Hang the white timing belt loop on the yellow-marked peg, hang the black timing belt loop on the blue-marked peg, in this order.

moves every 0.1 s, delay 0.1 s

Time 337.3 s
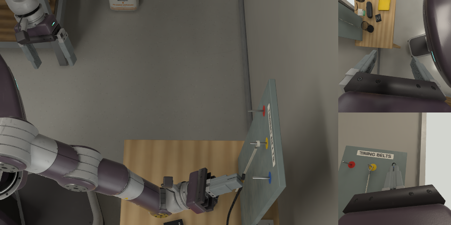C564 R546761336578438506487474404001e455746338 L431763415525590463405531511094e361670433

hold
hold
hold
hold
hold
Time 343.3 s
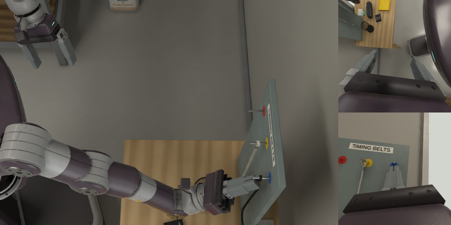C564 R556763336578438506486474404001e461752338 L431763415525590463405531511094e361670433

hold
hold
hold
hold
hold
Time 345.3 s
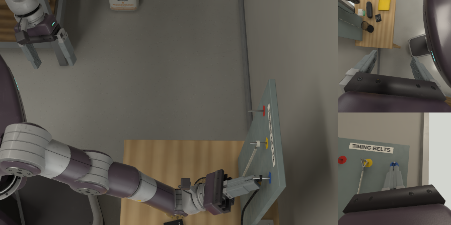C564 R556763336578438506486474404001e461752338 L431763415525590463405531511094e361670433

hold
hold
hold
hold
hold
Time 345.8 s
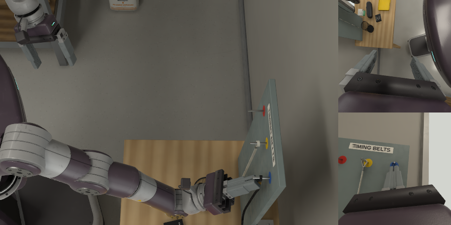C564 R556763336578438506487474404001e461752338 L431763415525590463405531511094e361670433

hold
hold
hold
hold
hold
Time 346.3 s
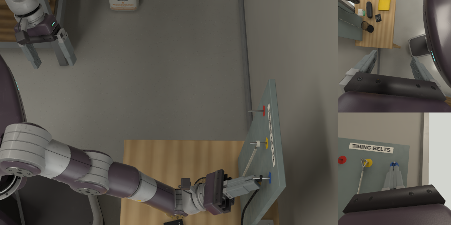C564 R556763336578438506487474404001e461752338 L431763415525590463405531511094e361670433

hold
hold
R498500500500500500520
hold
hold
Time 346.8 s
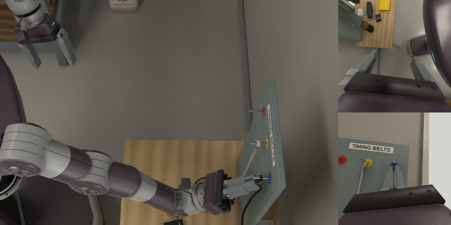C564 R556763336578438506487474404021e461752338 L431763415525590463405531511094e361670433

hold
hold
R493498501
R487499501
R479501500
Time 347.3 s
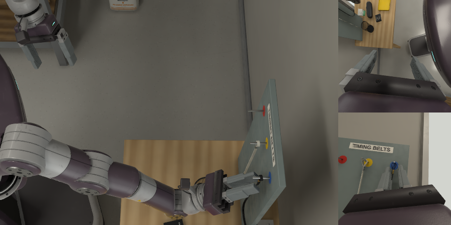C564 R554763336578438506487474404021e459751338 L431763415525590463405531511094e361670434

R473502500500500500519
R466505501
R463508501
R466509501
R471508500
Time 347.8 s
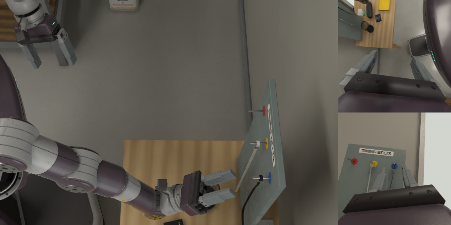C564 R538767336579439505487474404040e452747338 L431763415525590463405531511094e361670434

R479505500
R486503500
hold
hold
hold
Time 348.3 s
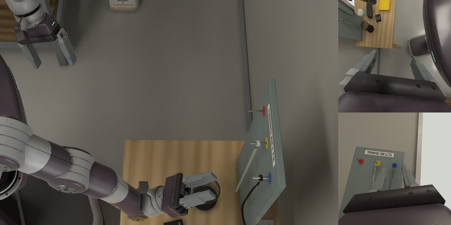C564 R531769336579439506487474404040e450747337 L431763415525590463405531511094e361670433

hold
R498499501
hold
hold
hold
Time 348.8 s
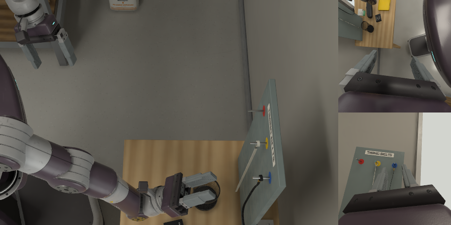C564 R531769336579438506487474404040e450747338 L431763415525590463405531511094e361670433

R499499500
hold
hold
hold
hold
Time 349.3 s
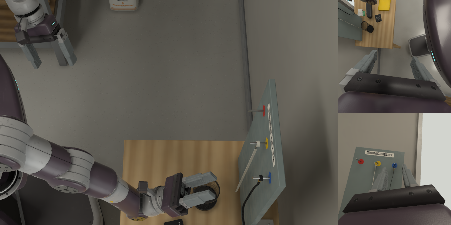C564 R531769336579438506487474404040e450747337 L431763415525590463405531511094e361670433

hold
hold
hold
